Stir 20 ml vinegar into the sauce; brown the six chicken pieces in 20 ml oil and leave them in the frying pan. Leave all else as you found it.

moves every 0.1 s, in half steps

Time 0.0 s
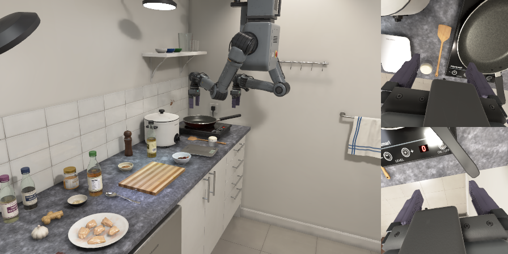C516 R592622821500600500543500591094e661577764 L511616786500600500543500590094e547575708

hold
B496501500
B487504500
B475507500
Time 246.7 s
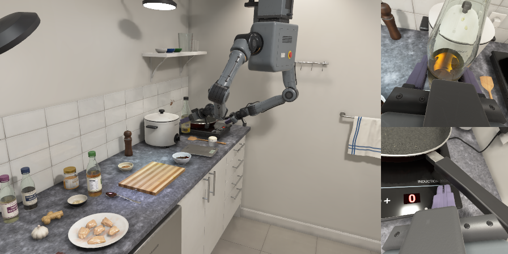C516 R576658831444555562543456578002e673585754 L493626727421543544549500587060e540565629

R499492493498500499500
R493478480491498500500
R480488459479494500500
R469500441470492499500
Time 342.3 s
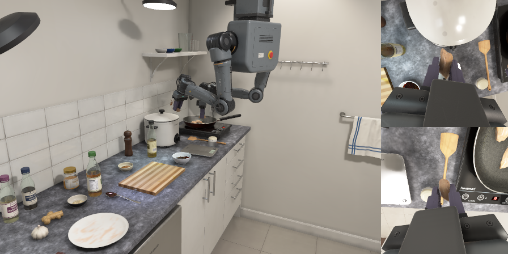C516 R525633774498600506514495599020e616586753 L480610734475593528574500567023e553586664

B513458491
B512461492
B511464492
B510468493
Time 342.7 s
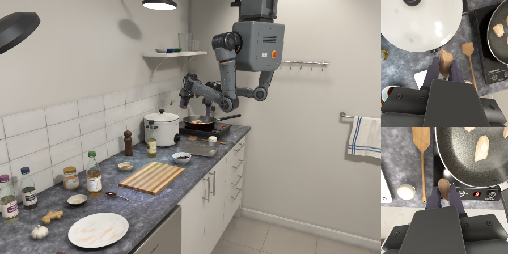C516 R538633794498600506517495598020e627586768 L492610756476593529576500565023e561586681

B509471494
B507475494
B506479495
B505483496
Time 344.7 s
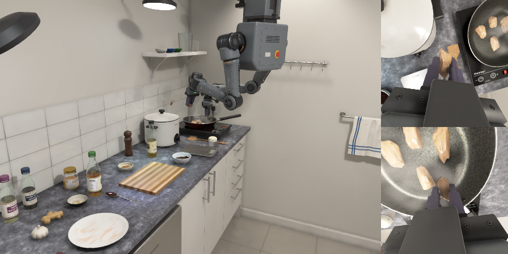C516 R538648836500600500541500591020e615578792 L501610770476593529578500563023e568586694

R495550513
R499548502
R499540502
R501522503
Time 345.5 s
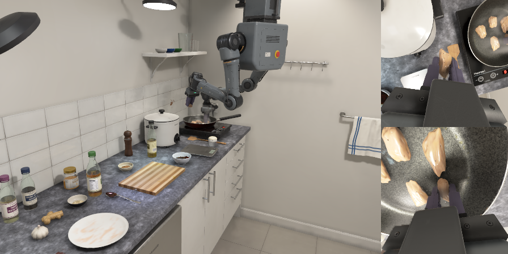C516 R537659838500600500542500591020e611575795 L501610770476593529578500563023e568586694

R500500500500500500521
hold
hold
hold
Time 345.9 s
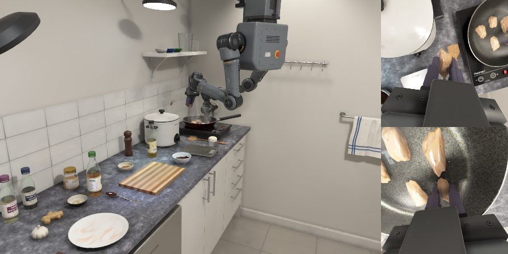C516 R537659838500600500542500591021e611575795 L501610770476593529578500563023e568586694

hold
hold
hold
R500484500 L506510510498496499500
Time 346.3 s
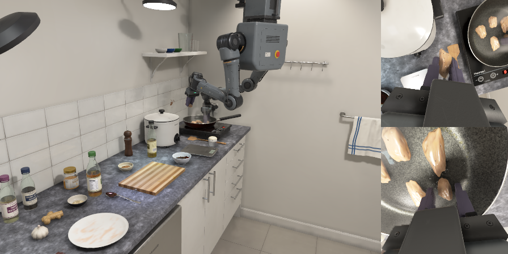C516 R537659838500600500542500591041e611575795 L501610770476593529578500563023e568586694

R500456500 L517524528494492494500
R513432501501504503500 L525540546492486491500
R536420502502510504500 L535552561491482488500
R563428499503516506500 L539560566489480487500
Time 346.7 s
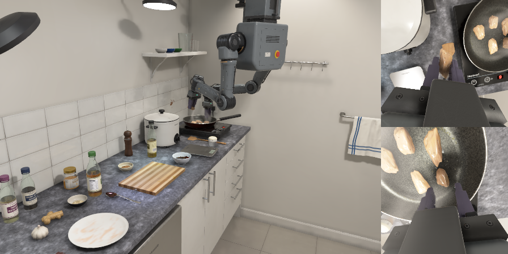C516 R540646838498600501545500589041e619579791 L506618780480596522571499570023e555587693

R583440499505522507500 L541562569487478486500
R597450500507524508500 L541562569487478486500
R599452499506526510500 L541560569490478485500
R598452500506526510500 L541558569490480485500
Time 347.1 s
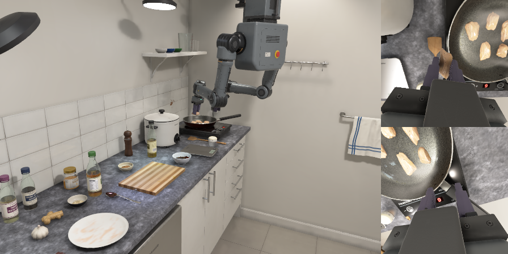C516 R560633837491599507560500580041e638586781 L515632795487599509558500581023e546586706

R598450500507526508500 L541558569490480485500
R589456502508524507500 L539558566492480486500
R573466500506518506500 L535560556493482487500
R546478501502512504500 L524560539496488491500
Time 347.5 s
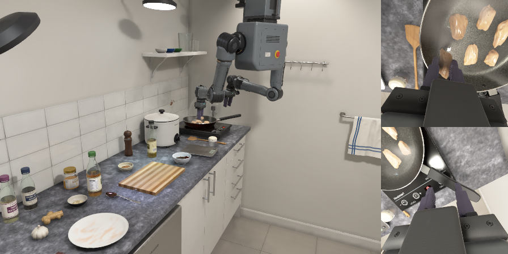C516 R579624837487598514573500568041e653587771 L523645809497600501545501589023e544581722

R521490500 L512558520498494495500
L505554507
L502548501
L500532500
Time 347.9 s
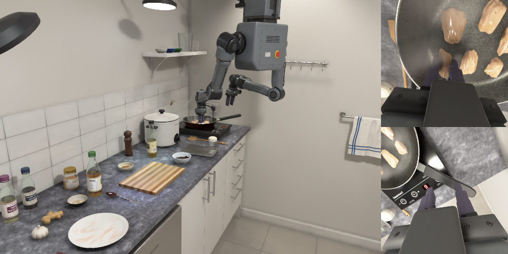C516 R581622837487598514575501567041e655587770 L525656812500600500543501590023e542578727

L498512499
hold
hold
L500500500
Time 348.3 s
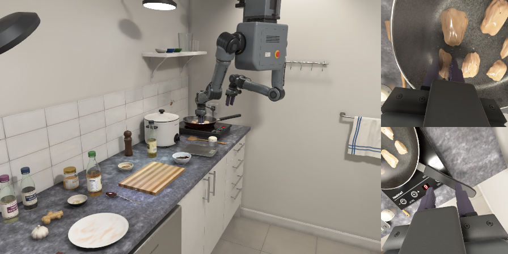C516 R581622837487598514574500567041e655587770 L525659812500600500543500590023e541578728

hold
hold
L500500500500500500523
hold
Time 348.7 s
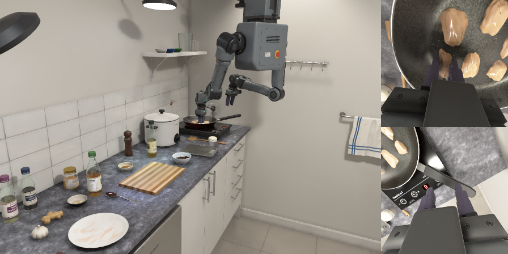C516 R581622837487598514574500567041e655587770 L525659812500600500543500590023e541578728

hold
hold
hold
hold
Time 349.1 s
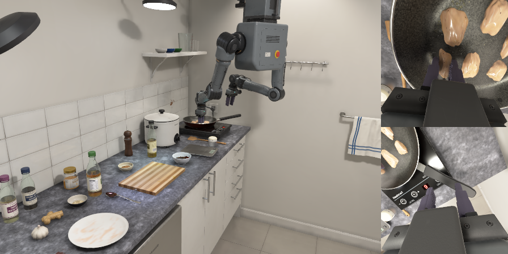C516 R581622837487598514574500567041e655587770 L525659812500600500543500590023e541578728

hold
hold
hold
hold
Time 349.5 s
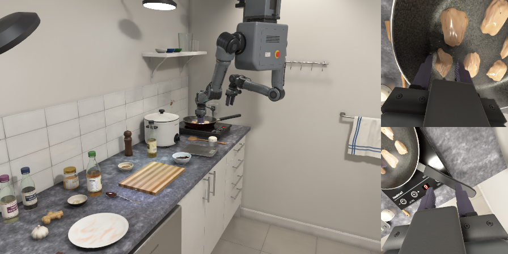C516 R581622837487598514574500567041e655587770 L525659812500600500543500590046e541578728

L500498500
L500476500
L498452499
L492434486501500503500
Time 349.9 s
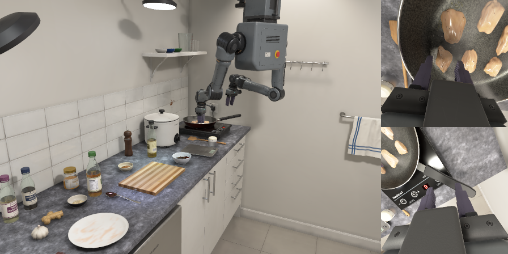C516 R581622837487598514574500567041e655587770 L525653812500600500543500590046e542579726

L485426466502502505500
L471438442504504509500
L462454426507506513500
L457462414508506514500
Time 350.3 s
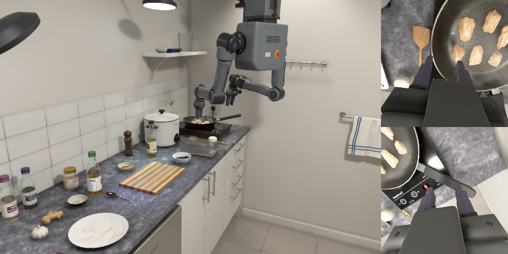C516 R581622837487598514574501567041e655587770 L519640801493600504545500589046e545584712

L457462414508508514500
L456462415507508513500
L456462415506506515500e514506423
L457462414507506516500
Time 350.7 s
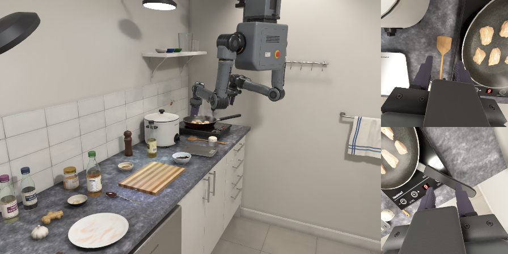C516 R581622837487598514574501567041e655587770 L509631782483598511550499587046e547587693

L455462413508506514500
L456462415507508513500
L457462418507508513500
L457460418508506514500
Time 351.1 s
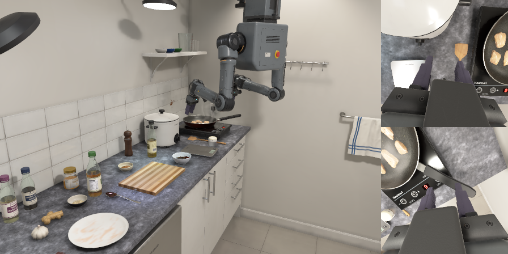C516 R581622837487598514574501567041e655587770 L499622763474595518555499584046e555586677

L459462417508506514500
L464468429507506511500
L472474448505504507500
L484484471502502505500
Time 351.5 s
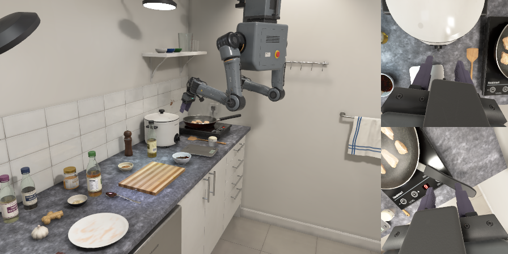C516 R581623837487598514574501567041e655587770 L492616748467591524558499581046e570584675

hold
hold
hold
hold
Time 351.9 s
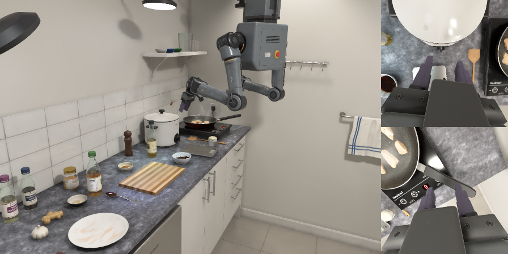C516 R581622837487598514574500567041e655587770 L491614746466591524559500581046e571584674

hold
B498502506
B493507520
B487512536
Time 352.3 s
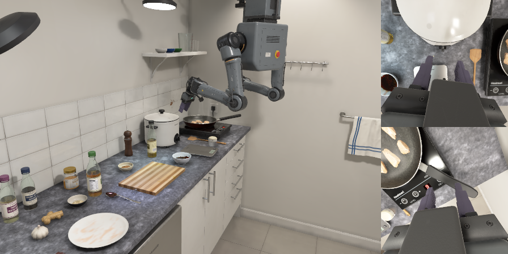C516 R579622836486598514573500569041e653587770 L491614742465591524556500583046e571584671

L498500495 B481516550
B478519560
B475521566
B475522568
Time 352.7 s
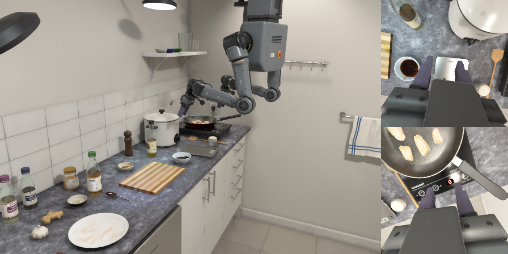C516 R560622816484598511560500580041e645587765 L489614708462591517541500591046e582584654

B475521566
B478519560
B482515550
B487511537
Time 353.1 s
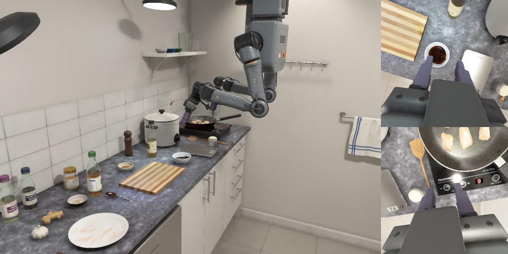C516 R544623792483598508544500590041e638587758 L495614673459591510524500597046e596584637

B492507521
hold
hold
hold
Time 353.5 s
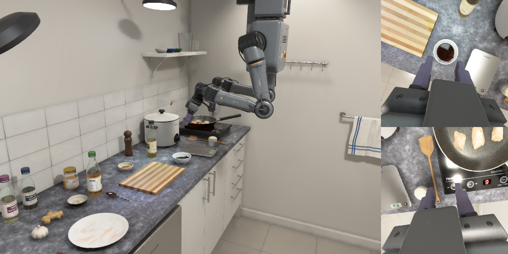C516 R542622787482598508540500591041e636587756 L497614667459591508520500598046e599584634

hold
hold
hold
R493506528499500497540
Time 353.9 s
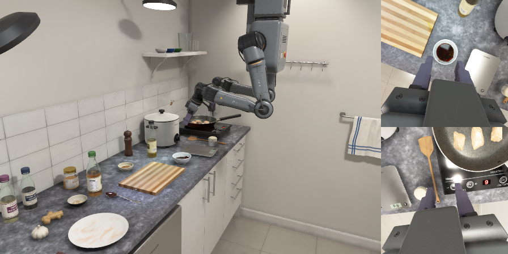C516 R542622787482598507540500591041e636587756 L497614667459591508520500598046e599584634

R485514558498502496540
R477516581498502496540
R475520596498502495540
R473522604499502493532
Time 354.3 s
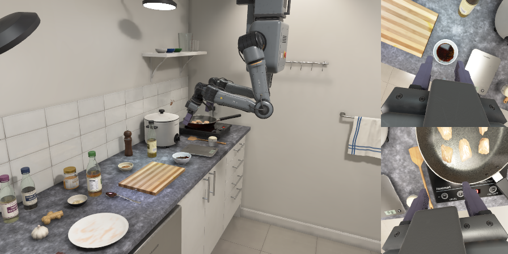C516 R538626804486599506541501591077e624587758 L497614666459591508520500598046e599584634

R474522603499502493500
R480518588498502495500
R485514567498502496500
R491508536499500497500
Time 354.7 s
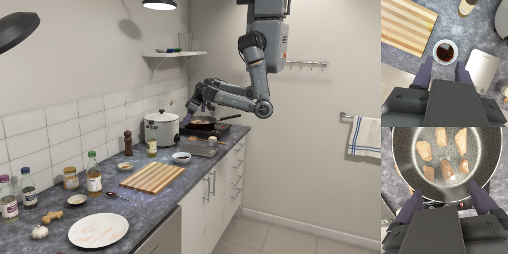C516 R533631823490599504543501590094e611584767 L497614667459591508520500598046e599584634

hold
hold
hold
hold
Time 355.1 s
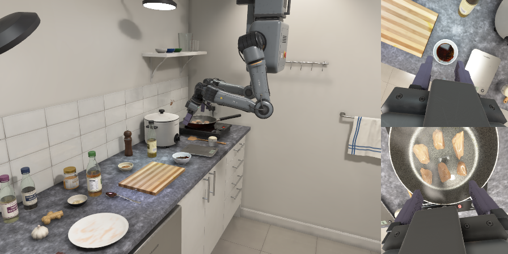C516 R533631824491599504542500591094e610584768 L497614667459591508520500598046e599584634

hold
R500500500
hold
hold
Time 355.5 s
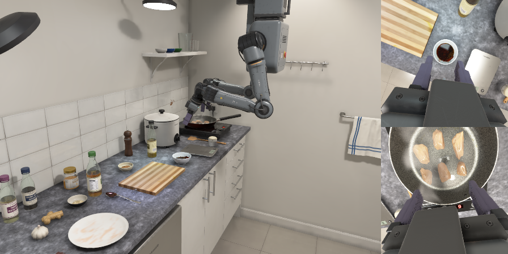C516 R533631824491599504542500591094e610584768 L497614667459591508520500598046e599584634

hold
hold
hold
hold
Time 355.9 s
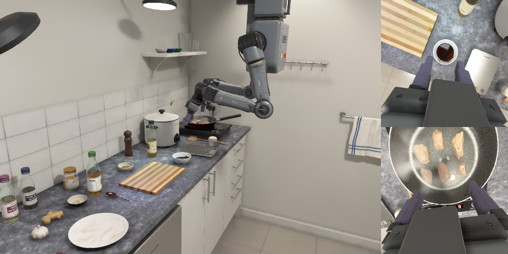C516 R533631824491599504542500591094e610584768 L497614667459591508520500598046e599584634

hold
hold
hold
hold
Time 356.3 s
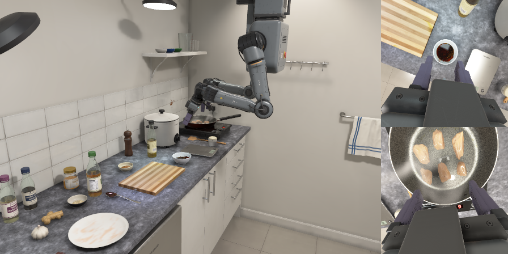C516 R533631824491599504542500591094e610584768 L497614667459591508520500598046e599584634

hold
hold
hold
hold
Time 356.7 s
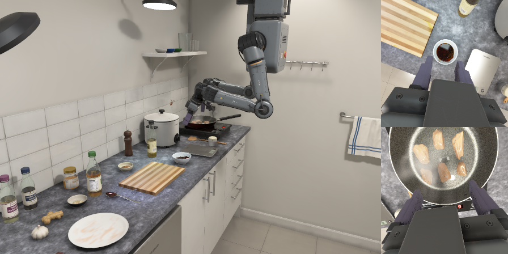C516 R533631824491599504542500591094e610584768 L497614667459591508520500598046e599584634

hold
hold
hold
hold
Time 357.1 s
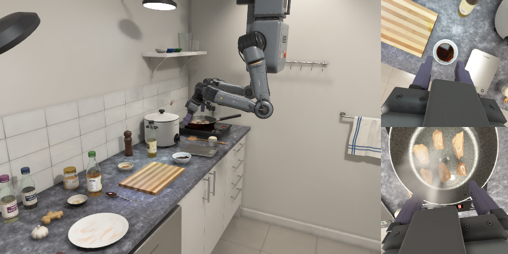C516 R533631824491599504542500591094e610584768 L497614667459591508520500598046e599584634

hold
hold
hold
hold
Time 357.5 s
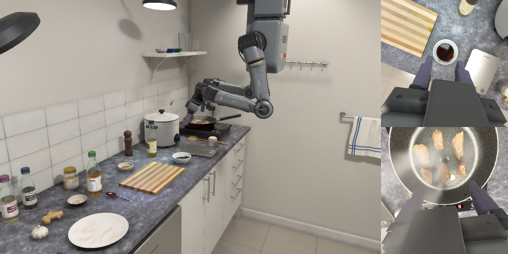C516 R533631824491599504542500591094e610584768 L497614667459591508520500598046e599584634

hold
hold
hold
hold
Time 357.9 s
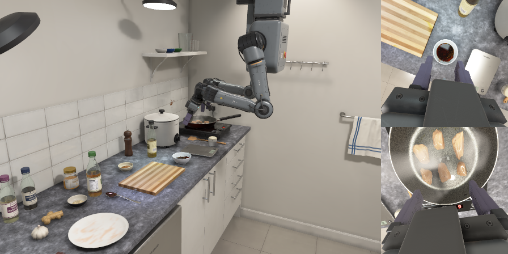C516 R533631824491599504542500591094e610584768 L497614667459591508520500598046e599584634

hold
hold
hold
hold
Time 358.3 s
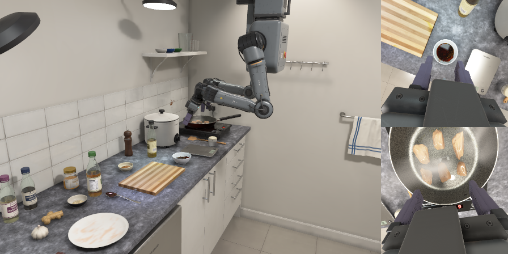C516 R533631824491599504542500591094e610584768 L497614667459591508520500598046e599584634

hold
hold
hold
hold
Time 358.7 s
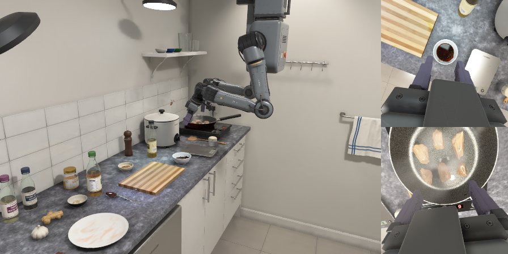C516 R533631824491599504542500591094e610584768 L497614667459591508520500598046e599584634

hold
hold
hold
hold
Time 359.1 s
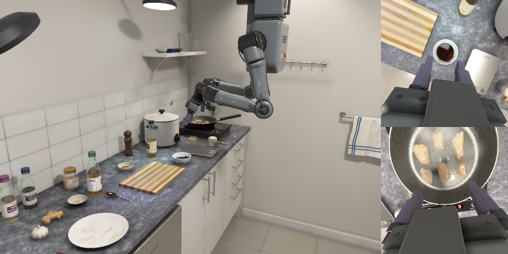C516 R533631824491599504542500591094e610584768 L497614667459591508520500598046e599584634

hold
hold
hold
hold
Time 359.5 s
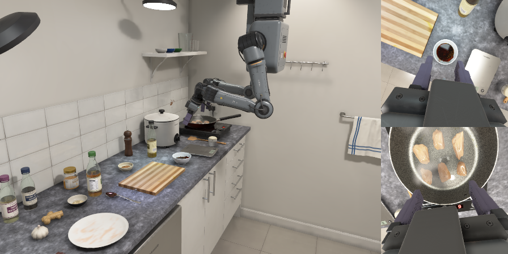C516 R533631824491599504542500591094e610584768 L497614667459591508520500598046e599584634

hold
hold
hold
hold
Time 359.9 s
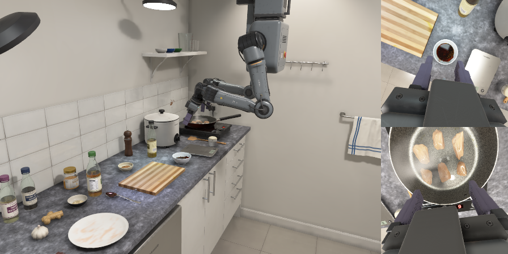C516 R533631824491599504542500591094e610584768 L497614667459591508520500598046e599584634

hold
hold
hold
hold
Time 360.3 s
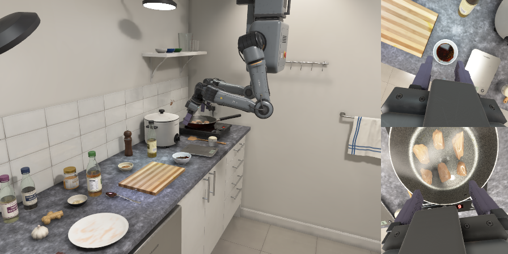C516 R533631824491599504542500591094e610584768 L497614667459591508520500598046e599584634

hold
hold
hold
hold
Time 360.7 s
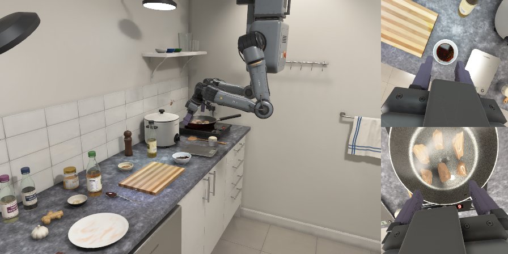C516 R533631824491599504542500591094e610584768 L497614667459591508520500598046e599584634

hold
hold
hold
hold
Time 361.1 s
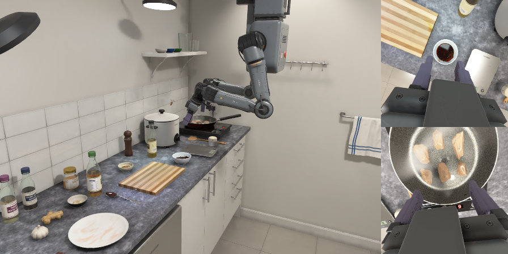C516 R533631824491599504542500591094e610584768 L497614667459591508520500598046e599584634

hold
hold
hold
hold
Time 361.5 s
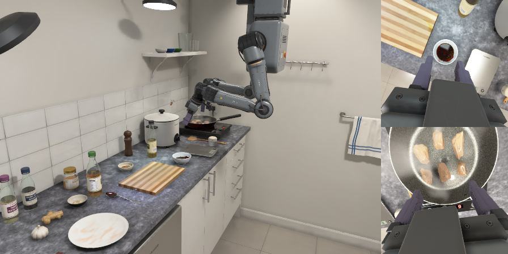C516 R533631824491599504542500591094e610584768 L497614667459591508520500598046e599584634

hold
hold
hold
hold
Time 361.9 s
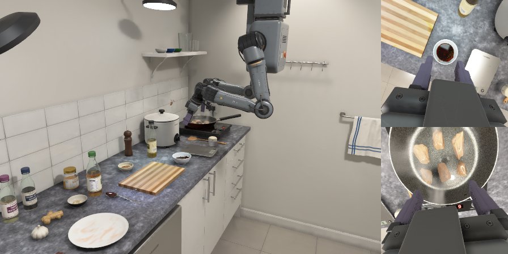C516 R533631824491599504542500591094e610584768 L497614667459591508520500598046e599584634

hold
hold
hold
hold
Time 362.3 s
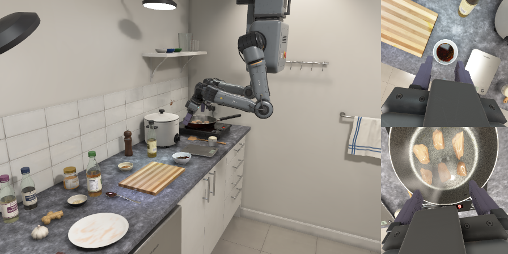C516 R533631824491599504542500591094e610584768 L497614667459591508520500598046e599584634

hold
hold
hold
hold
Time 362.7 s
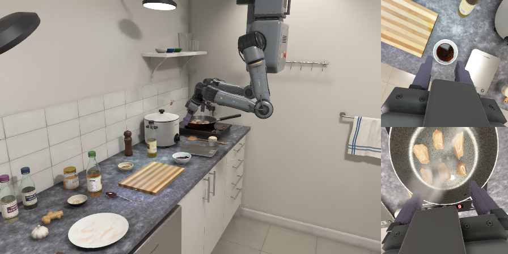C516 R533631824491599504542500591094e610584768 L497614667459591508520500598046e599584634

hold
hold
hold
hold
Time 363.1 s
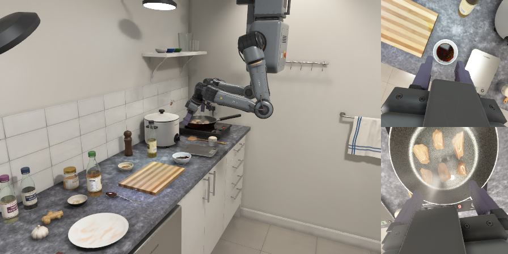C516 R533631824491599504542500591094e610584768 L497614667459591508520500598046e599584634

hold
hold
hold
hold
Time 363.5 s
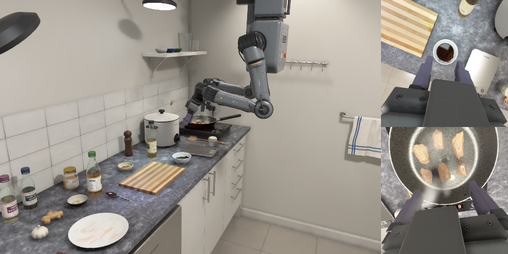C516 R533631824491599504542500591094e610584768 L497614667459591508520500598046e599584634

hold
hold
hold
hold
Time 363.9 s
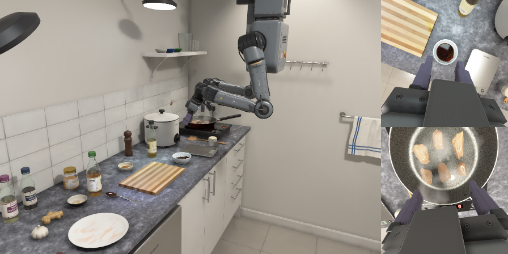C516 R533631824491599504542500591094e610584768 L497614667459591508520500598046e599584634

hold
hold
hold
hold
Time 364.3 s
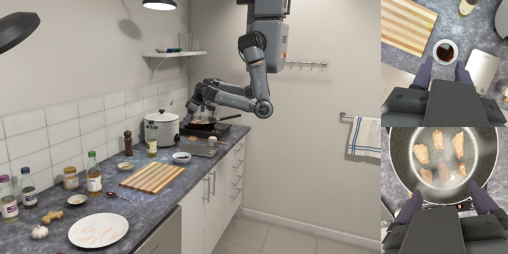C516 R533631824491599504542500591094e610584768 L497614667459591508520500598046e599584634

hold
hold
hold
hold
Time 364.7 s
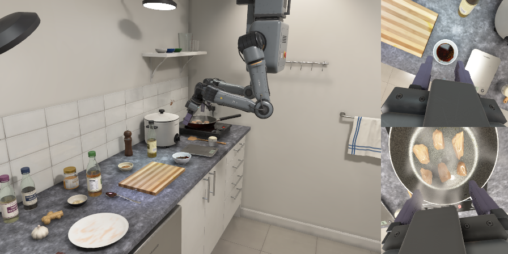C516 R533631824491599504542500591094e610584768 L497614667459591508520500598046e599584634

hold
hold
hold
hold
